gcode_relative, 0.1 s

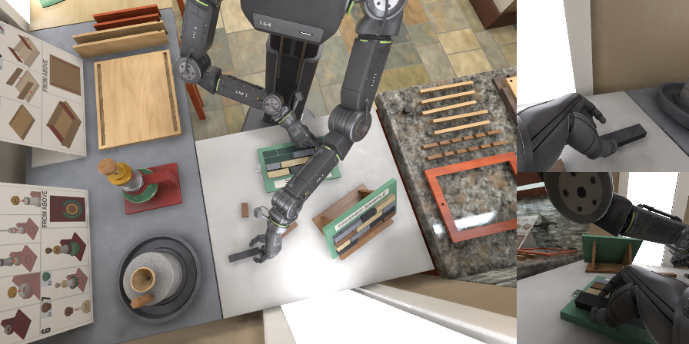R 297 178 30, -10 72 -69, 83 44 33, 9, tips 13 25 104, 13 54 106, 6 38 52, -9 36 47, -18 35 43. L 716 79 43, 38 -55 -74, -85 -53 -4, 19, tips 13 -17 105, 13 -61 105, 5 -37 62, -8 -34 56, -18 -33 50. Base. Camera 718 96 938, -27 -8 -96, -29 96 0

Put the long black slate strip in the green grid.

T1 G91 G1 X0.3 Y-0.3 Z0.1 A-0.3 B-0.3 C0.0 S0.0
T2 G91 G1 X1.5 Y-3.1 Z-4.4 A0.0 B0.0 C0.0 S19.8
